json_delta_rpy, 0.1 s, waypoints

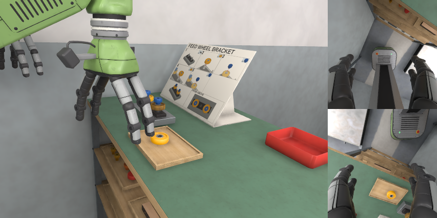R 357 -372 155, 0 0 -100, 0 100 0, 126, tips 18 -74 147, 18 74 147, -18 74 147, -18 -74 147. L 386 40 198, 0 0 -100, 0 -100 0, 126, tips 18 74 147, 18 -74 147, -18 -74 147, -18 74 147. Base. Camera 89 -669 323, 78 53 -33, 58 -82 5

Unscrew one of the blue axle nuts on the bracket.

{"right": {"position": {"x": 0.2, "y": 0.6, "z": 0.2}}, "left": {"position": {"x": 0.2, "y": 0.6, "z": -0.1}}, "base": {"forward": 14.5, "left": -23.1, "turn_left": 0.9}}
